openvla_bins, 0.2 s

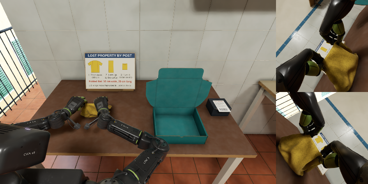R -229 79 969, 1 8 100, -46 -88 8, 0, tips 20 46 122, 21 62 127, 4 56 126, -12 50 122, -27 52 109. L -347 79 969, 2 10 100, -47 88 -8, 0, tips 14 -54 118, 23 -61 126, 4 -58 126, -13 -51 122, -27 -53 109. Base. Camera 1572, -1 -80 -60

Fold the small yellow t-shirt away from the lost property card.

127 136 125 128 128 128 0 128 128 128 128 128 128 128 128 128 128 128 128 128 128 128 127 136 125 128 128 128 0 128 128 128 128 128 128 128 128 128 128 128 128 128 128 128 128 128 128
